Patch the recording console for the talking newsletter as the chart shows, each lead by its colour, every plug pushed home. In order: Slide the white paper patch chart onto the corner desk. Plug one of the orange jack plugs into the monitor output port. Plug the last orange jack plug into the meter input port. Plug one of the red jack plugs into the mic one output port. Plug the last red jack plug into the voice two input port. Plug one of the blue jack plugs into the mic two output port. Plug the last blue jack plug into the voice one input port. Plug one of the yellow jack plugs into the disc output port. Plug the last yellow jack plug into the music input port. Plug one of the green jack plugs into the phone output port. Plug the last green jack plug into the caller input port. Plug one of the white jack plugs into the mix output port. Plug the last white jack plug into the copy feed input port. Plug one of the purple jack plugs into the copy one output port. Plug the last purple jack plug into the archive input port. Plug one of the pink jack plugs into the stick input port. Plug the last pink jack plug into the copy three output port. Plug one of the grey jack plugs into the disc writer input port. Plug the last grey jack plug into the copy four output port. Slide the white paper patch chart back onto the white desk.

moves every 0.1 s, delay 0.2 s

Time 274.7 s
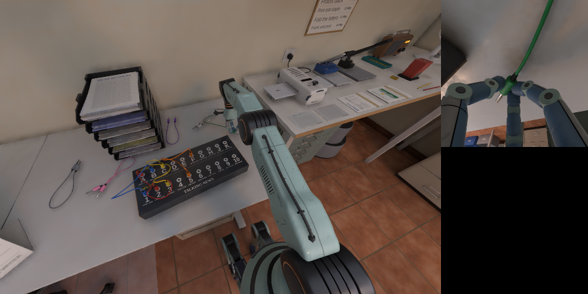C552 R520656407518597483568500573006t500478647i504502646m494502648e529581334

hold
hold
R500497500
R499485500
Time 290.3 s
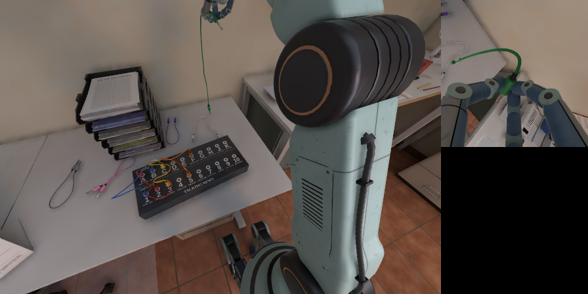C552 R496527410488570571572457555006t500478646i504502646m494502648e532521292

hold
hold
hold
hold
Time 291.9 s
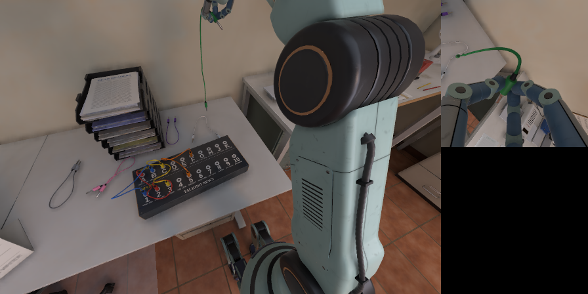C552 R496527410488570571572457555006t500478646i504502646m494502648e532521292

hold
hold
hold
hold
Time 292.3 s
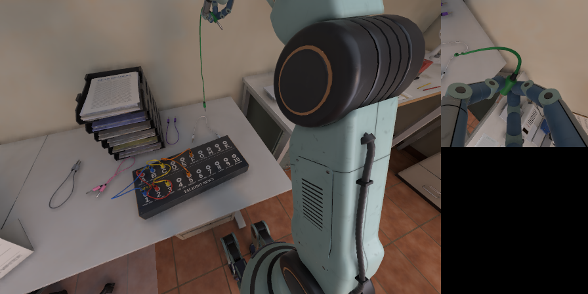C552 R496527410488570571572457555006t500478646i504502646m494502648e532521292

hold
hold
hold
hold
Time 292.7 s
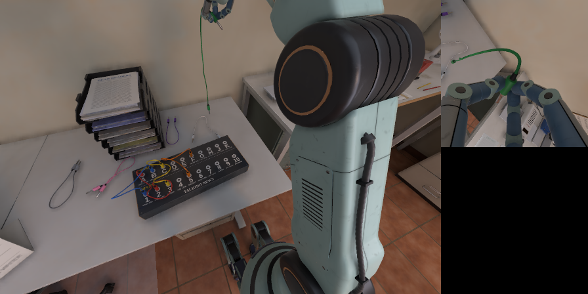C552 R496527410488570571572457555006t500478646i504502646m494502648e532521292

hold
hold
hold
hold
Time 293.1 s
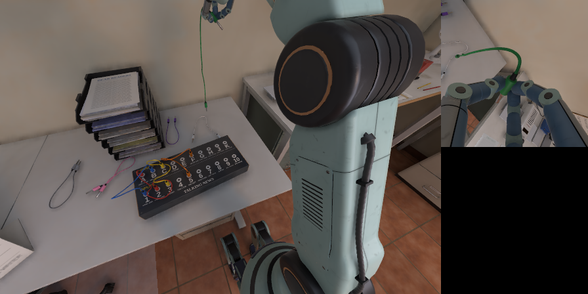C552 R496527410488570571572457555006t500478646i504502646m494502648e532521292

hold
hold
hold
hold
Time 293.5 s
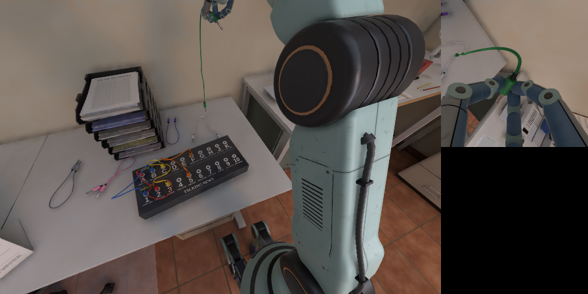C552 R496527410488570571572457555006t500478646i504502646m494502648e532521292

hold
hold
hold
hold
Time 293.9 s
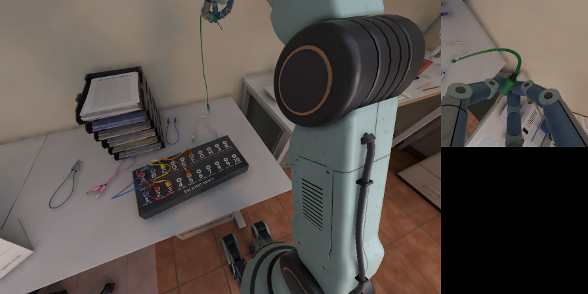C552 R496527410488570571572457555006t500478646i504502646m494502648e532521292

hold
hold
hold
hold
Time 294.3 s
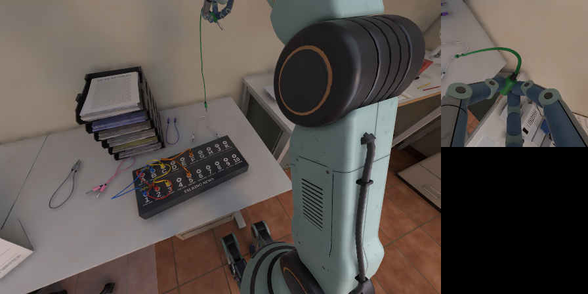C552 R496527410488570571572457555006t500478646i504502646m494502648e532521292

hold
hold
hold
hold
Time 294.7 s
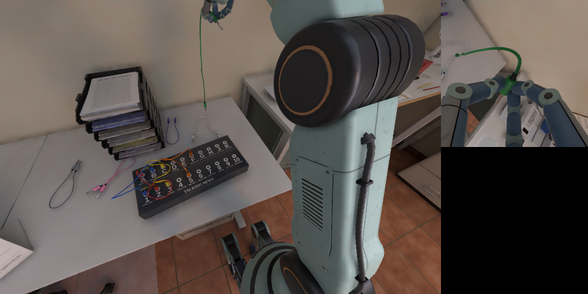C552 R496527410488570571572457555006t500478646i504502646m494502648e532521292

hold
hold
hold
hold
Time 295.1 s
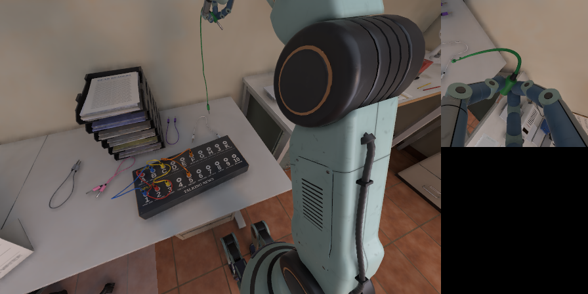C552 R496527410488570571572457555006t500478646i504502646m494502648e532521292

hold
hold
hold
hold
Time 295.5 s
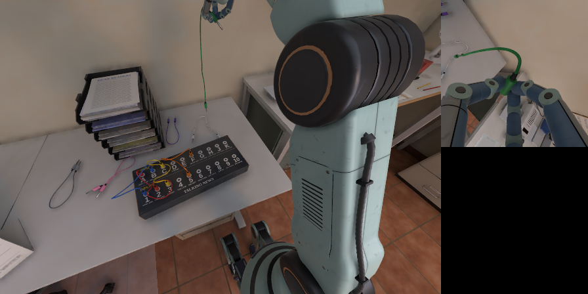C552 R496527410488570571572457555006t500478646i504502646m494502648e532521292

hold
hold
hold
hold
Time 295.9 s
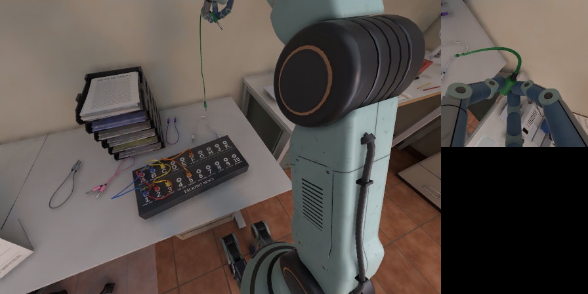C552 R496527410488570571572457555006t500478646i504502646m494502648e532521292

hold
hold
hold
hold
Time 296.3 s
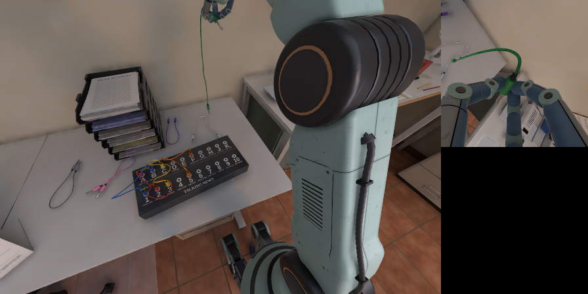C552 R496527410488570571572457555006t500478646i504502646m494502648e532521292

hold
hold
hold
hold
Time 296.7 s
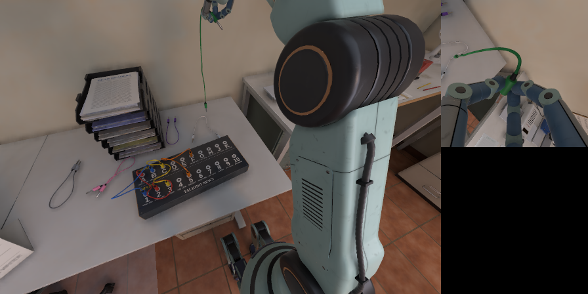C552 R496527410488570571572457555006t500478646i504502646m494502648e532521292

hold
hold
hold
hold
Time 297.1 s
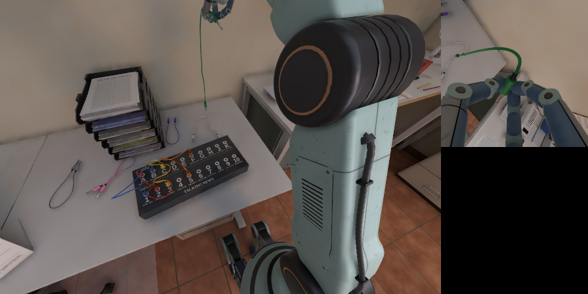C552 R496527410488570571572457555006t500478646i504502646m494502648e532521292

hold
hold
hold
hold
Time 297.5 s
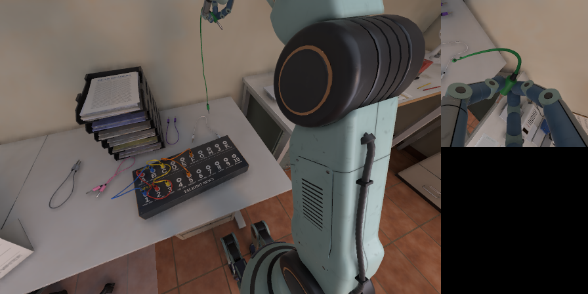C552 R496527410488570571572457555006t500478646i504502646m494502648e532521292

hold
hold
hold
hold
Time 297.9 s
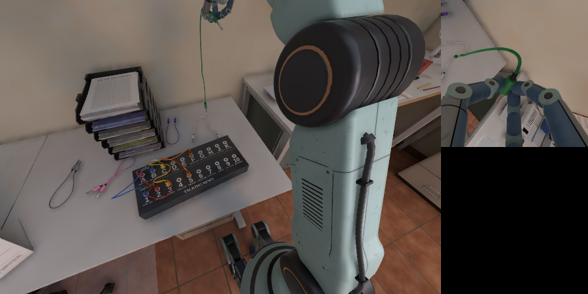C552 R496527410488570571572457555006t500478646i504502646m494502648e532521292

hold
hold
hold
hold
